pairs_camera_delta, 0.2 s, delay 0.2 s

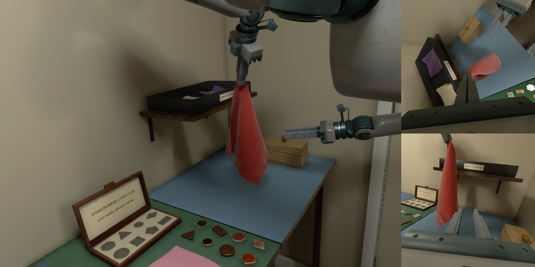R 339 2 1132, -91 9 41, 37 -30 88, 32. L 140 -184 1020, 0 65 76, 43 68 -59, 2. Base. Camera 589, -8 -95 -30

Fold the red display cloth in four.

R: position x=+0 y=+0 z=+0 rotation rx=-0.1 ry=+0.0 rz=+0.0 | L: position x=-1 y=+0 z=-2 rotation rx=-2.6 ry=+11.0 rz=+11.7 grip=-1 | base forward=+0 left=+0 turn_left=+0.0
